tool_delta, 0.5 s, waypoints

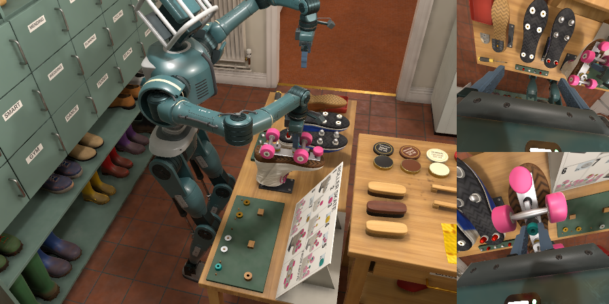R 187 1018 1188, 0 100 0, -28 0 -96, 21. L 253 822 1474, 0 100 0, -27 0 -96, 110. Base. Camera 1257, -4 66 75, 100 7 0

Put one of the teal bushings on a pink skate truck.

R499498504500500500480 L500500500
